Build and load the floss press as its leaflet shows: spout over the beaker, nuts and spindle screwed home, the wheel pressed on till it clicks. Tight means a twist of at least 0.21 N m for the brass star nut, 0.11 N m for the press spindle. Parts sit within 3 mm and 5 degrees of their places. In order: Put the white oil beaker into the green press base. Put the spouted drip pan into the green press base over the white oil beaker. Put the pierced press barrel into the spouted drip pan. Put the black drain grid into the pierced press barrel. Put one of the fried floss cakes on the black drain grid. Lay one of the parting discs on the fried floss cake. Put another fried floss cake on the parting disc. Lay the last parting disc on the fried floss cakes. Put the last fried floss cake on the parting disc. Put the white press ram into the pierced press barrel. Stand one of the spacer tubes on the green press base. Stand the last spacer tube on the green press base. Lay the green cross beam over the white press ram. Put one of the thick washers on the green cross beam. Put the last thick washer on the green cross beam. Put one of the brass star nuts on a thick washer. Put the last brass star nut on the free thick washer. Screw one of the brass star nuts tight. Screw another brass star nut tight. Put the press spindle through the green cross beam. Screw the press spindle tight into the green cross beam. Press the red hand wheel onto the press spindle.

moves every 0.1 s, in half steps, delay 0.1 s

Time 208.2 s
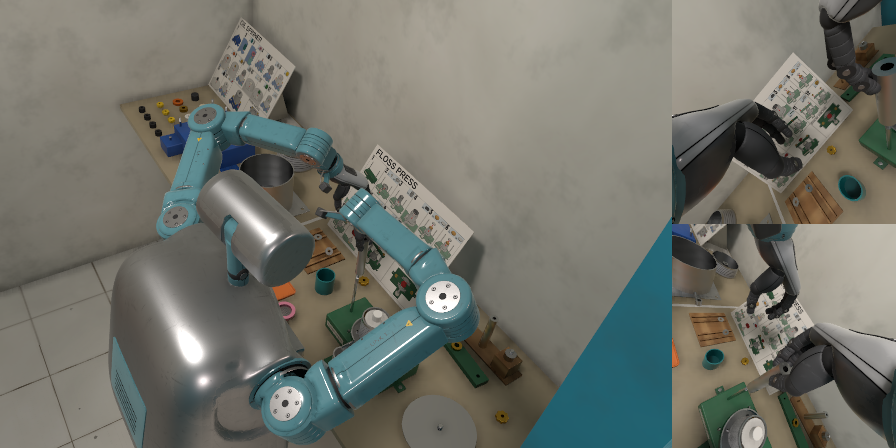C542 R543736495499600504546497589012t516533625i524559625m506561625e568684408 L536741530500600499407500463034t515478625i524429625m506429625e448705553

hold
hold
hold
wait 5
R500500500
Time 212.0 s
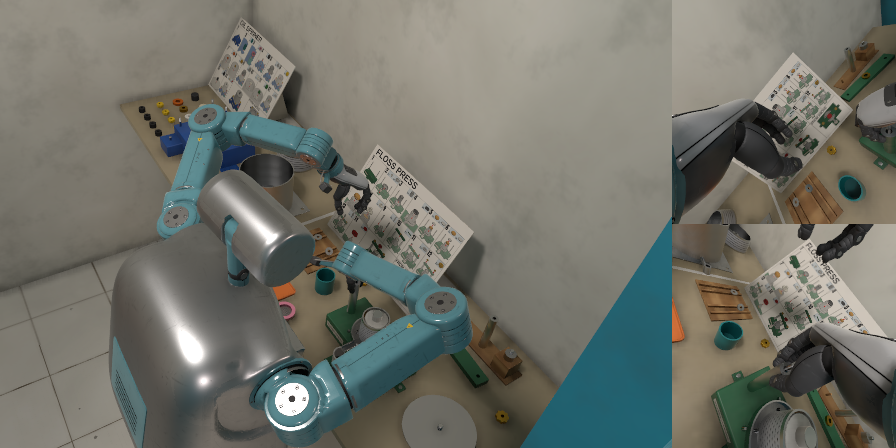C542 R542774496499600502546499589012t515533624i524559625m506561625e572703416 L536741530500600499407500463034t515478625i524429625m506429625e448705553

hold
R498500501t502515495i498493497m500492496
Rt501505499i499498499m500497499
Rt500499500i500501500m500501500
Rt500499500i500501500m500502500
Rt500499500i500502500m500502500
Rt500498500i500502500m500502500
Rt501494500i500506500m500505500
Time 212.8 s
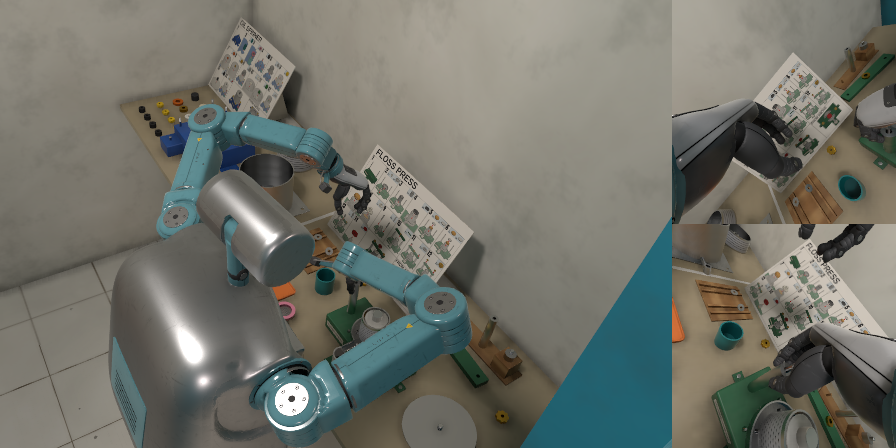C542 R542774496498600502546499589017t514530625i524561625m506564625e572703416 L536741530500600499407500463034t515478625i524429625m506429625e448705553

Rt501489500i500511501m500512500
Rt501491500m500509500
Rt500495499i500506500m500504500
Ri500503500
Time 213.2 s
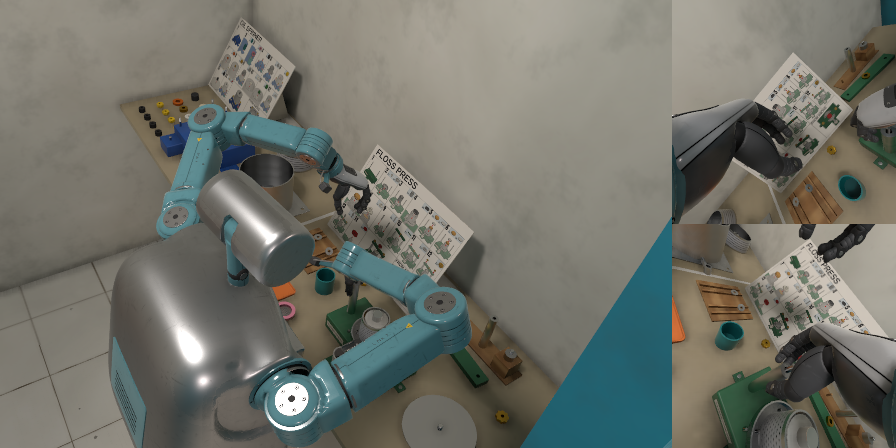C542 R542774496498600502546499589036t515521625i524570626m506574625e572703416 L536741530500600499407500463034t515478625i524429625m506429625e448705553

hold
R500498500
R500486500
R504472498
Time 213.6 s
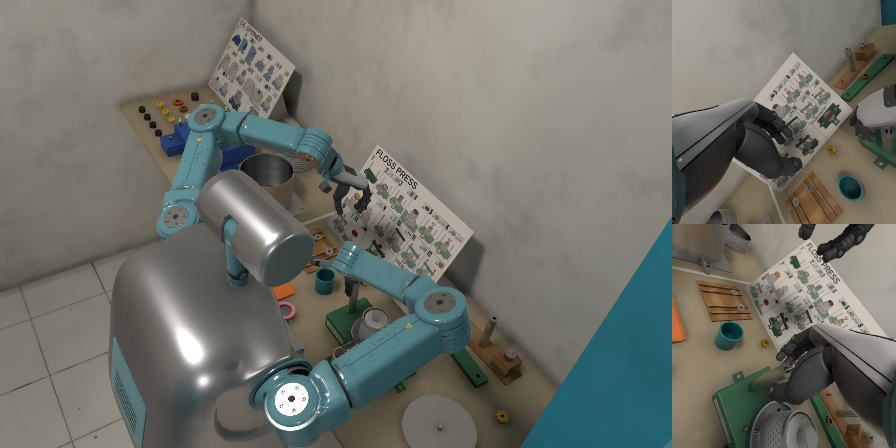C542 R542774496498600502546499589038t515520624i524573626m506573625e572703416 L536741530500600499407500463034t515478625i524429625m506429625e448705553

R516460497500504500500
R535456495500508500500
R565470493500512500500
R589490488500514500500e519498460
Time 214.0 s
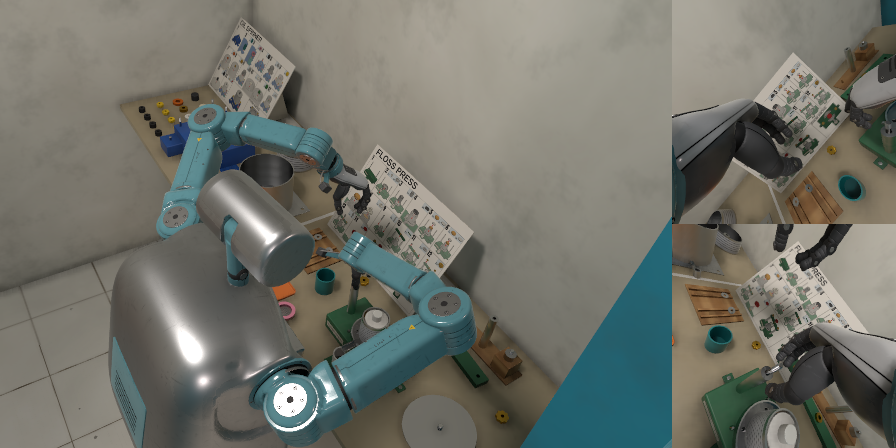C542 R546767495498600502548499587038t515520624i524573626m506573625e572699413 L536741530500600499407500463034t515478625i524429625m506429625e448705553

R599504486500514500500e518504463
R602508487499516498500
R602512487499516498500
R602514487500516500500
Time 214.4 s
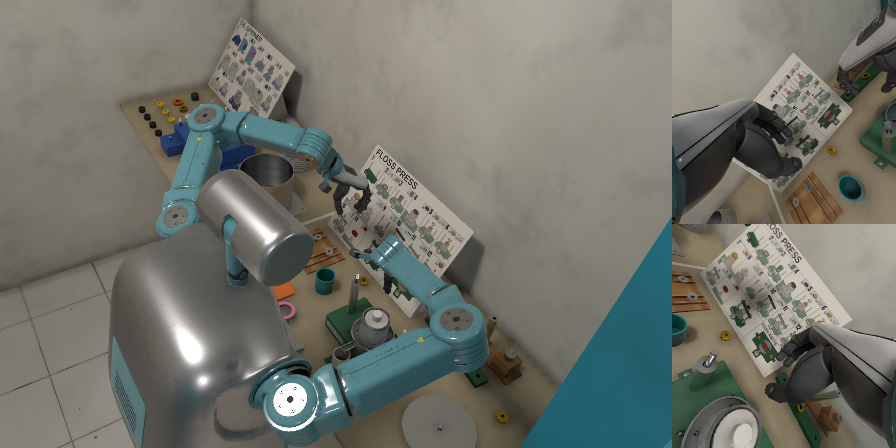C542 R568766492499600501559499581038t515520624i524573626m506573625e576700405 L536741530500600499407500463034t515478625i524429625m506429625e448705553

R599512486500516500500
R599514486499516498500e509510481
R600514488499514498500
R600514488500514500500
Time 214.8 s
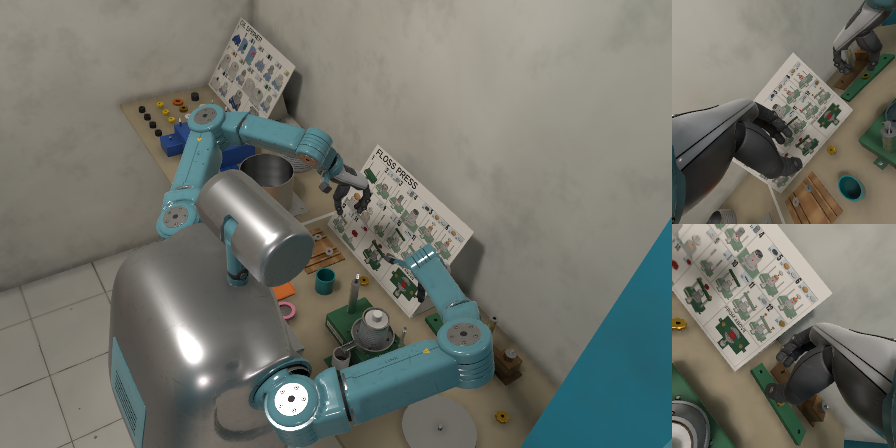C542 R590770489499600501568500574038t515520624i524573626m506573625e579704399 L536741530500600499407500463034t515478625i524429625m506429625e448705553

R601514485500516500500
R601514485499516498500
R600514488499516498500
R596516489499516498500
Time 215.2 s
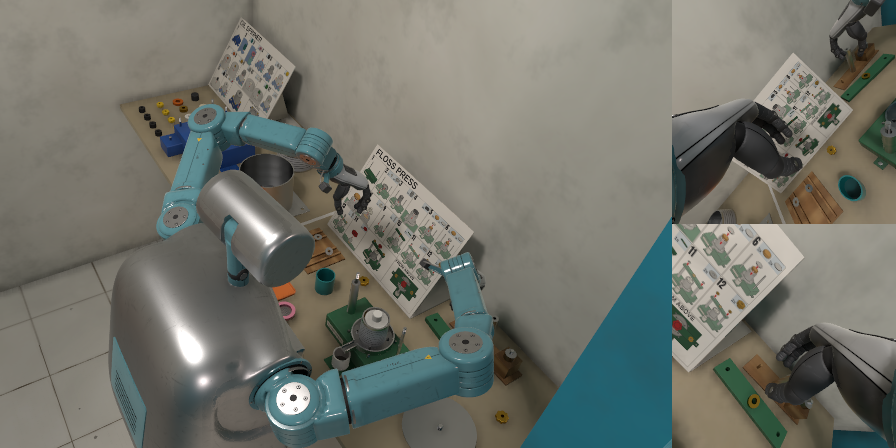C542 R611773486499600500575500566038t515520624i524573626m506573625e581709398 L536741530500600499407500463034t515478625i524429625m506429625e448705553

R586516487499516498500e495520524
R572512489499514498500
R550506495501512497500
R531506497502510499500
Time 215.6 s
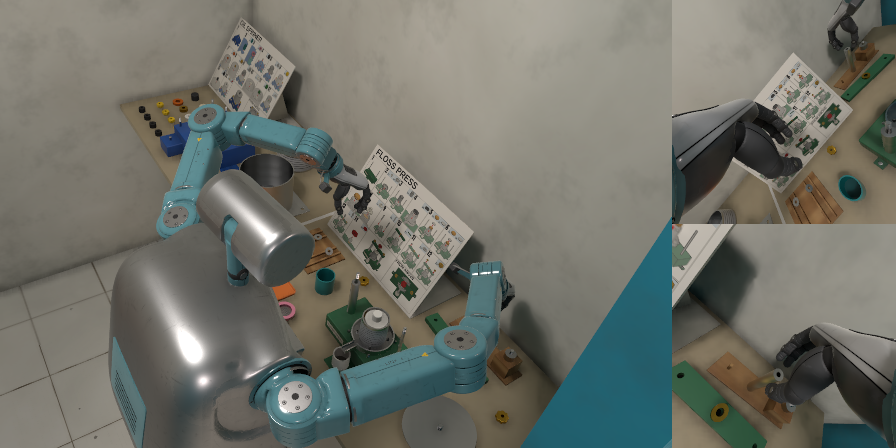C542 R628775483499600500582501557038t515520624i524573626m506573625e580714403 L536741530500600499407500463034t515478625i524429625m506429625e448705553

R514502498
hold
R500500500
hold
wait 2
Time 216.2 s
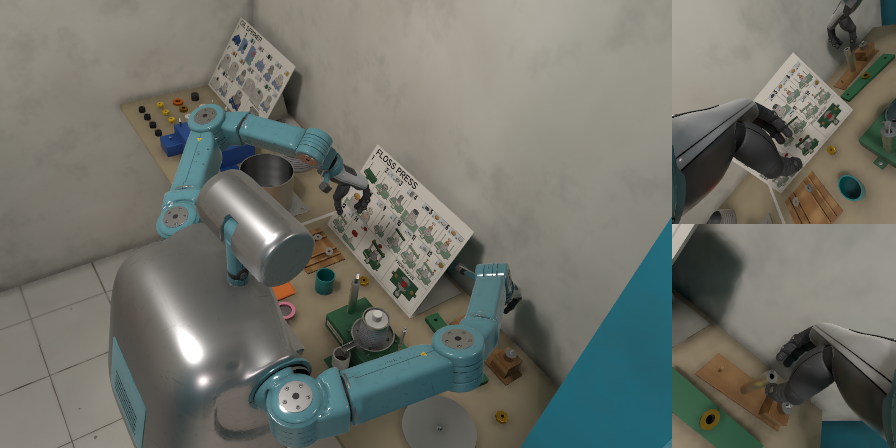C542 R631776483499600501584500554038t515520624i524573626m506573625e579715404 L536741530500600499407500463034t515478625i524429625m506429625e448705553

hold
R502510499497502499500
R502522499
R500536500
R500542500
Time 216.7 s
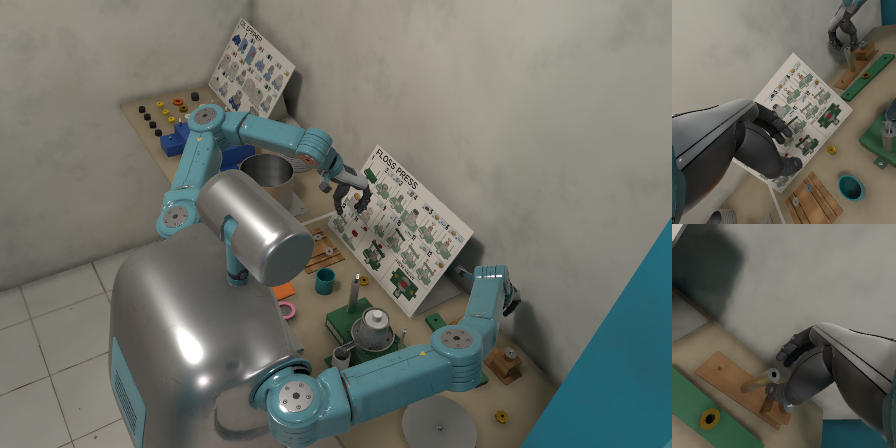C542 R631779483500600499584500554038t515520624i524573626m506573625e579716405 L536741530500600499407500463034t515478625i524429625m506429625e448705553

R500534500
R500522500
R500510500
hold
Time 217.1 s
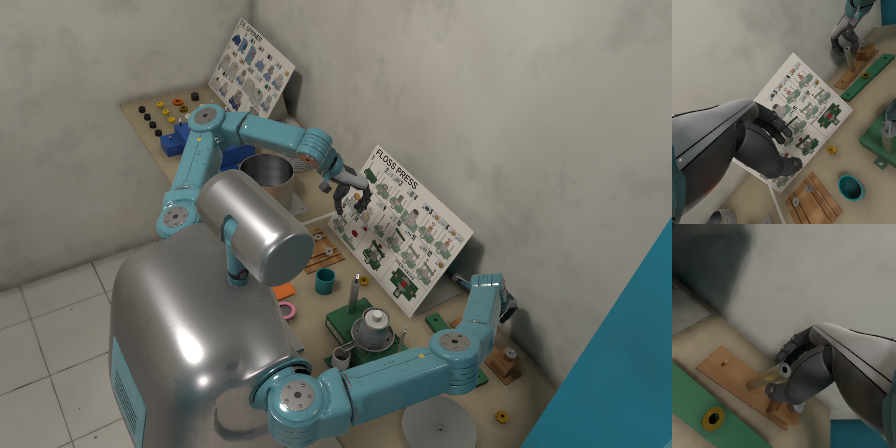C542 R631785483500600499584500554038t515520624i524573626m506573625e579720406 L536741530500600499407500463034t515478625i524429625m506429625e448705553

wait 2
Rt500504501i500495500m500495500
hold
Rt500504500i500494500m500495500
Rt500505500i500494500m500495500
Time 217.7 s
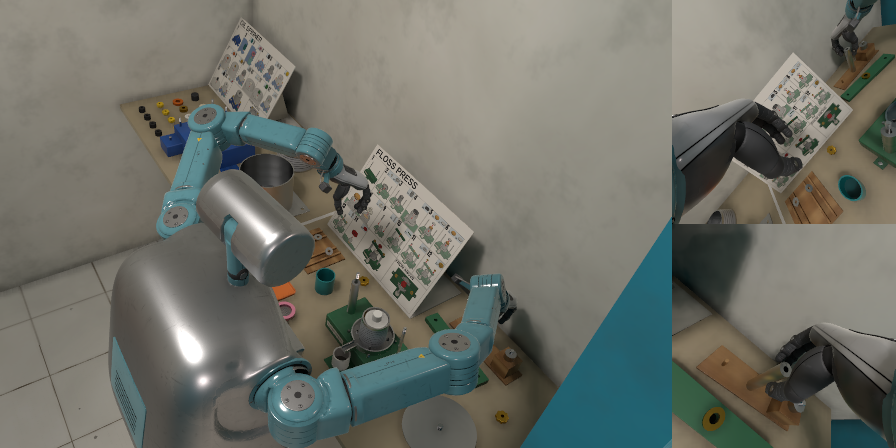C542 R631786483500600499584500554032t515522625i524570626m506570625e579721406 L536741530500600499407500463034t515478625i524429625m506429625e448705553

Rt500505500i500494500m500495500
Rt500505500i500494500m500495500
Rt500505500i500494500m500495500
Rt500505500i500494500m500495500
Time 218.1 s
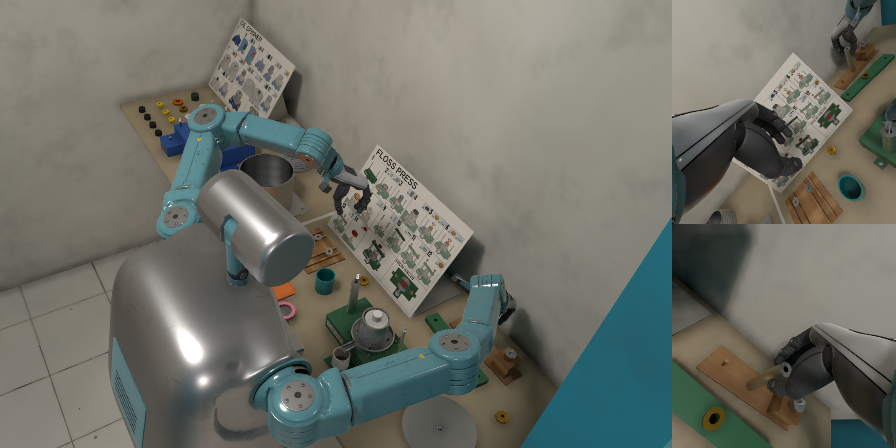C542 R631786483500600499584500554020t515528625i524563626m506564625e579721406 L536741530500600499407500463034t515478625i524429625m506429625e448705553

Rt500502500i500499500m500495500
Rt500504499i499497499m500498499
Rt501513496i499493497m500496497
Rt502520493i498490496m500493496
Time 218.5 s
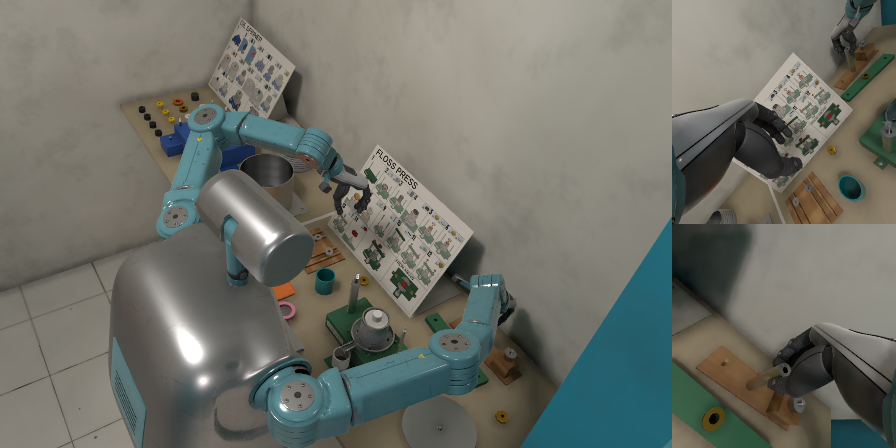C542 R631785483500600500584500554016t515529625i524560626m506560626e579721406 L536741530500600499407500463034t515478625i524429625m506429625e448705553

R500490500
R500470500i498490497m499491497
R497444497t501519494m499490496
R488420492t502520493i498489496e505448478
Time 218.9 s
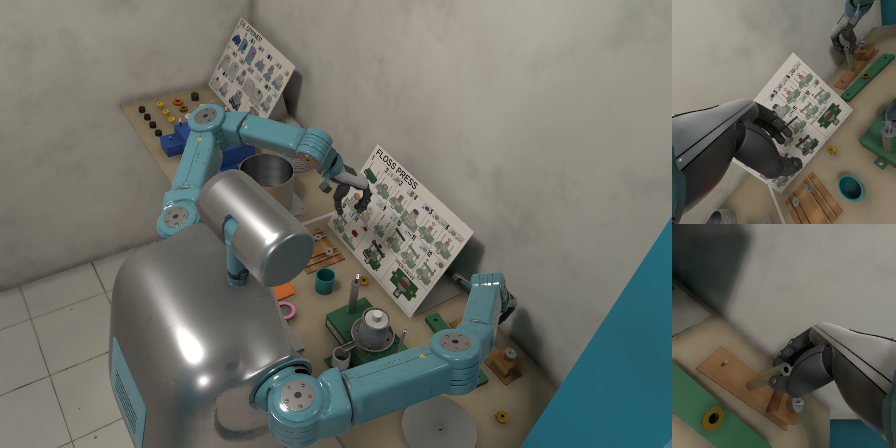C542 R631783483500600499584500554013t516532624i524559625m507561625e579719406 L536741530500600499407500463034t515478625i524429625m506429625e448705553

R470408483i498489496e507432462
R454406470e507430442
R442410460e504432437
R437412458
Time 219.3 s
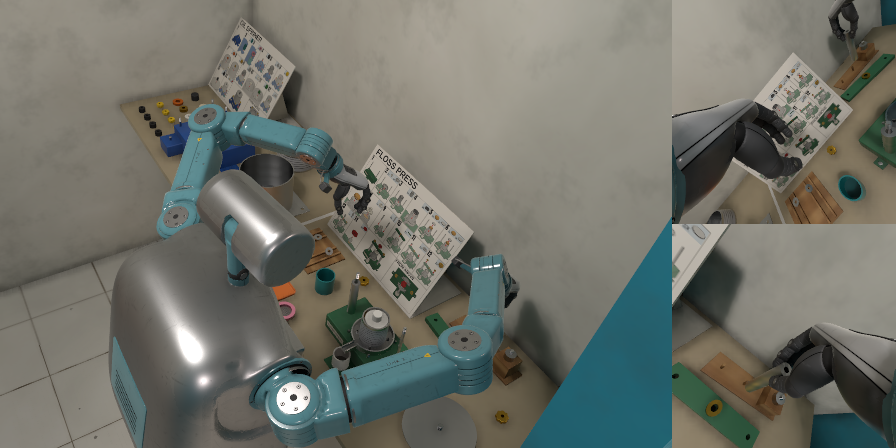C542 R625766479500600500584500554013t515532624i524558625m506560625e580707398 L536741530500600499407500463034t515478625i524429625m506429625e448705553

R435414457
R433414458
R434416455
R432416456e482450451
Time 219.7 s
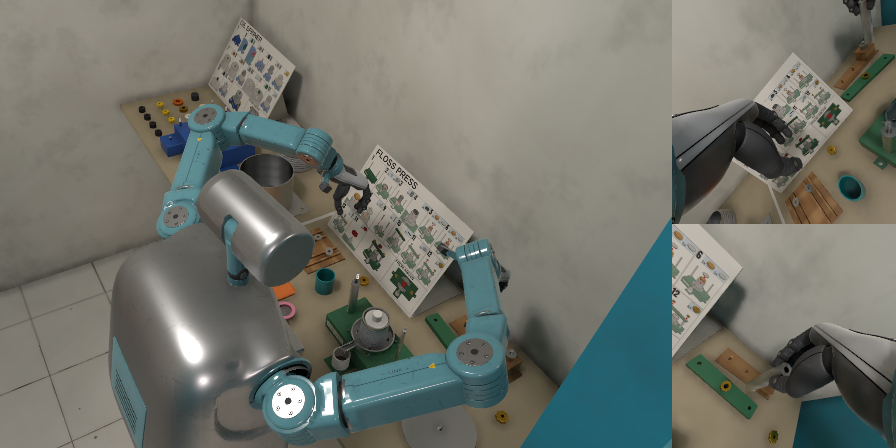C542 R612748471501600500584499554013t515532624i524558625m506560625e580695384 L536741530500600499407500463034t515478625i524429625m506429625e448705553

R435418457e478450457
R436422461e478456462
R445432466
R457448473
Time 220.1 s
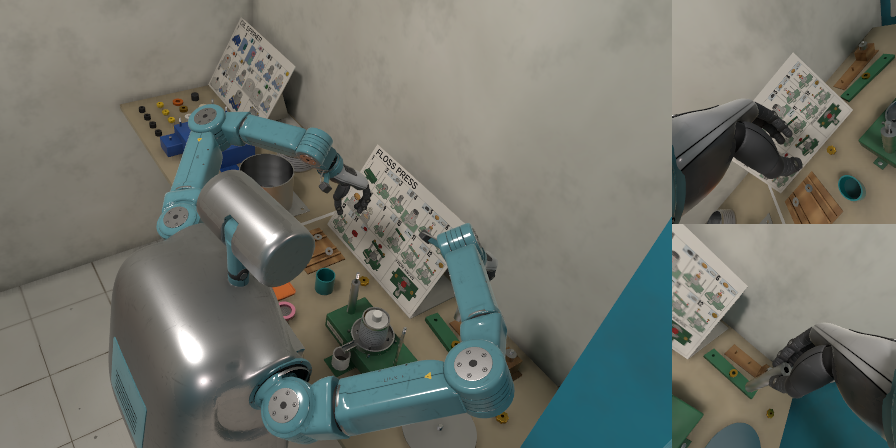C542 R598731462501600500584500554012t515532624i524558625m506560625e576685375 L536741530500600499407500463034t515478625i524429625m506429625e448705554

R475466483
R490484492
hold
hold
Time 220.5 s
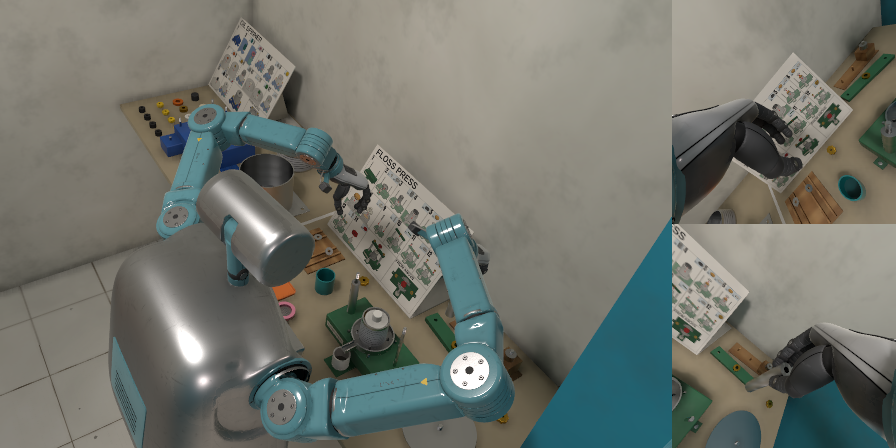C542 R592723457500600500584500554012t515532624i524558625m506560625e573682371 L536741530500600499407500463034t515478625i524429625m506429625e448705553

hold
R499500503 L500502500
Re498492501 Le497494499
R500502500e497486499 Le497486497
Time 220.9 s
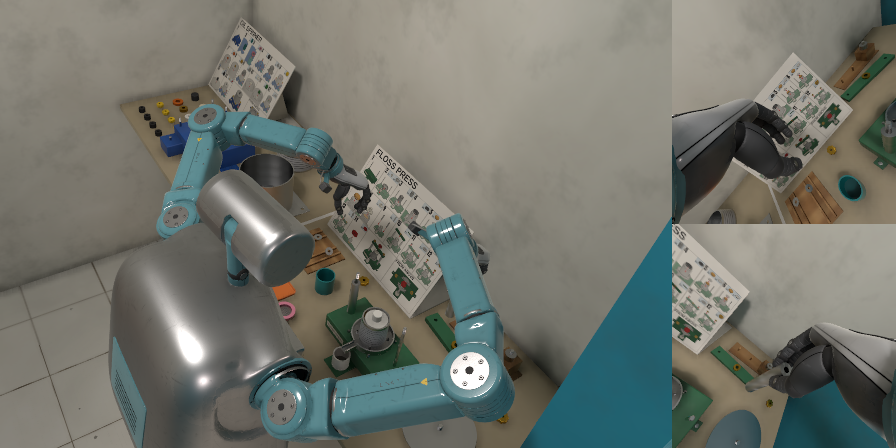C542 R591723458500600499584500554012t515532624i524558625m506560625e573682371 L536741530500600499407500463034t515478625i524429625m506429625e448705553

Re497482499 Le494480496
Re497480499 Le494478496
Re497478499 Le496478495
Re498476501 Le496478495
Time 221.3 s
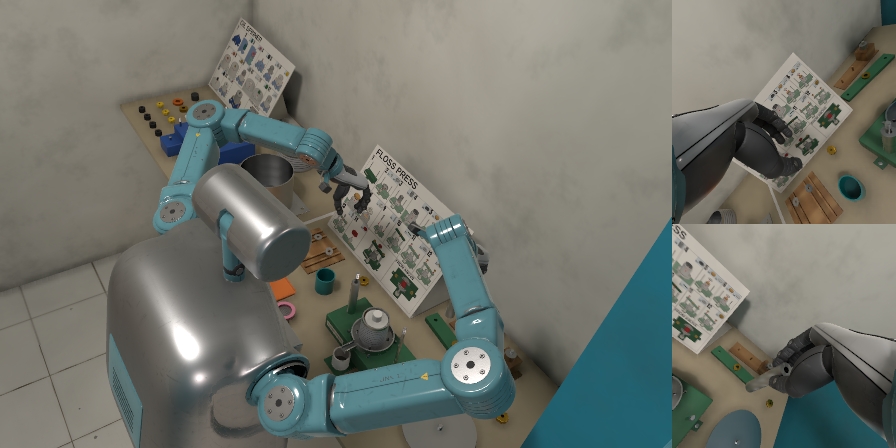C542 R591724457500600499584500554012t515532624i524558625m506560625e573678371 L536741530500600499407500463034t515478625i524429625m506429625e447702553

R500498500e498474501 Le496476495
Re498476501 L500500500e496476495
R500498500e498482501 Le497480497
R500498500e498486501 L500498500e497486497
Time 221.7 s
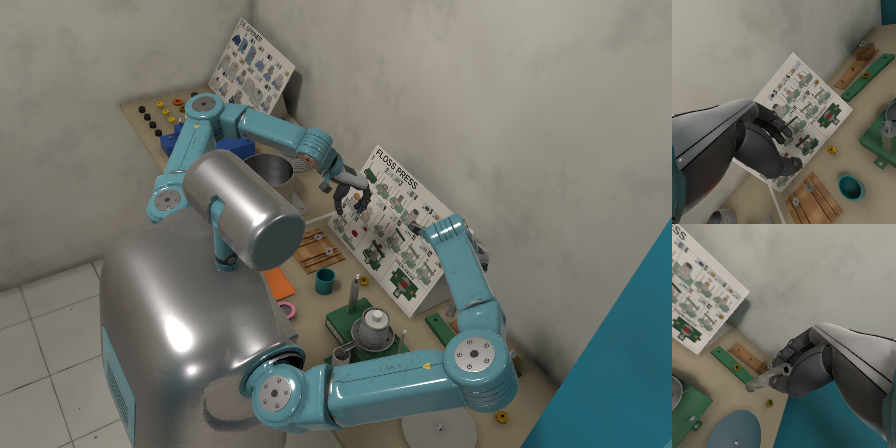C542 R591723458500600499584500554012t515532624i524558625m506560625e572673371 L536741530500600499407499463034t515478625i524429625m506429625e446696552

hold
hold
hold
hold
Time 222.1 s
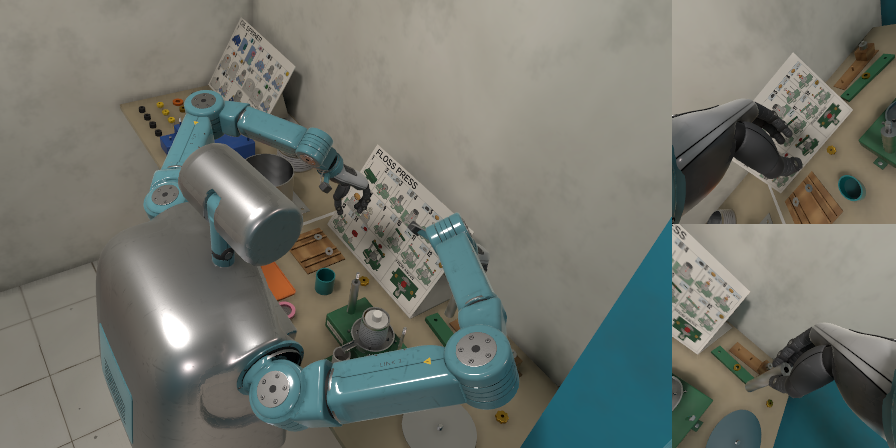C542 R591724458500600499584500554012t515532624i524558625m506560625e572671371 L536741530500600499407499463034t515478625i524429625m506429625e446695551

hold
R497498499500502500500
R488498499500508500500 L500500500
R475498498500516500500
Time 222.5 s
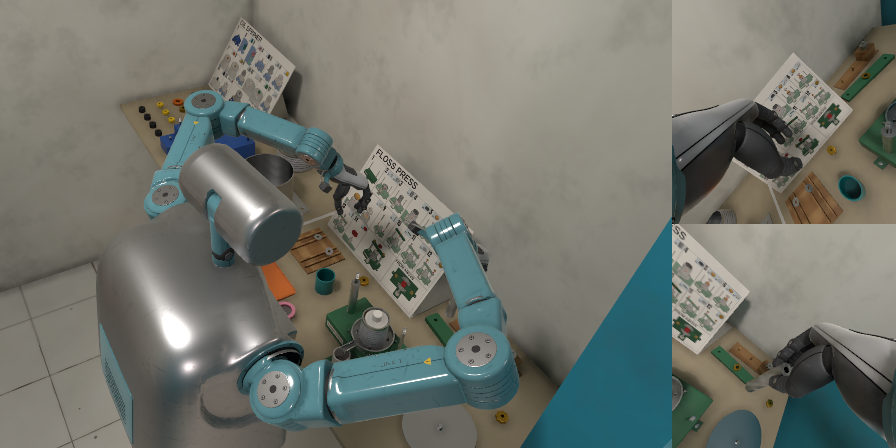C542 R591723458500600499585500553012t515532624i524558625m506560625e572671371 L536741530500600499407500463034t515478625i524429625m506429625e446695551

R459498497500526500500
R446500496499530498500
R437500496499532498500
R432500496500534500500m499489495
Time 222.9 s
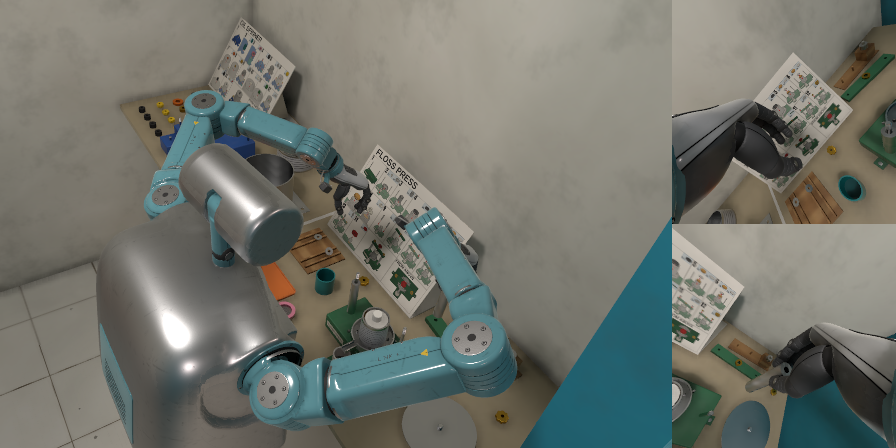C542 R583724457500600500592500538012t515532624i524558625m506560625e571668375 L536741530500600499407500463034t515478625i524429625m506429625e446695551

R439500497500534500500e479470540
R453500497500532500500e477472541
R468500497500528500500
R479498498500522500500
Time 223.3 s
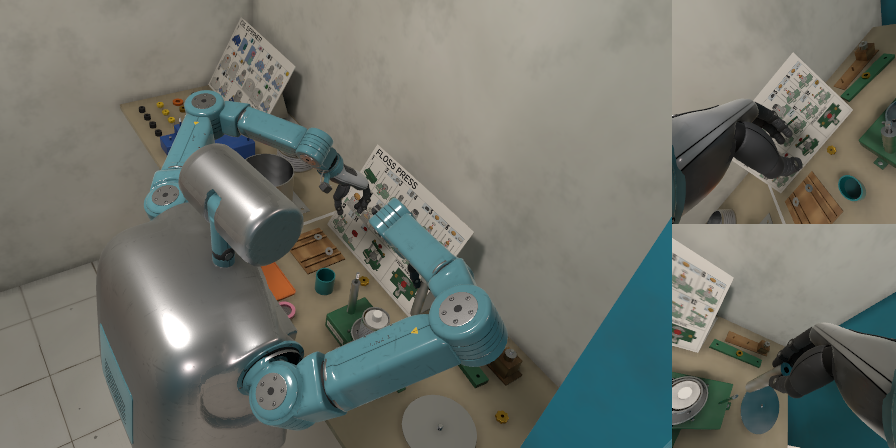C542 R571724456501600500599499515012t515532624i524558625m505560625e567662383 L536741530500600499407499463034t515478625i524429625m506429625e446695552

R491498500500512500500
hold
hold
hold
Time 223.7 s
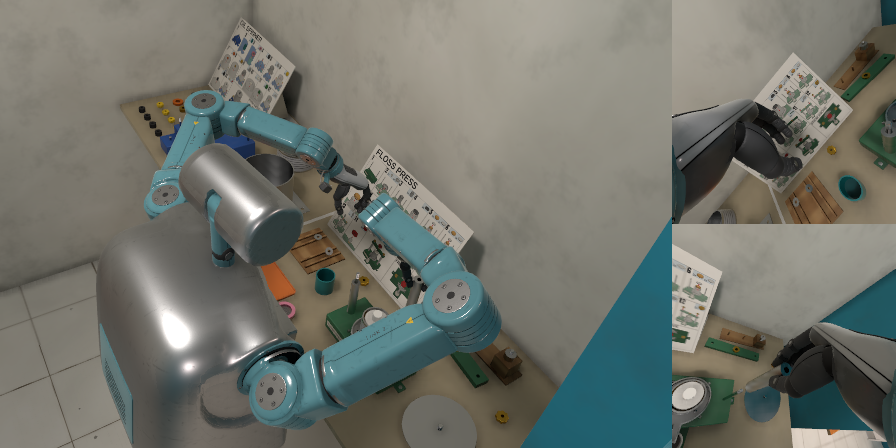C542 R568724456501600500600499505012t515532624i524558625m505560625e565661387 L536741530500600499407500463034t515478625i524429625m506429625e446695551

hold
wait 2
R500508500
R501520502
R502528504
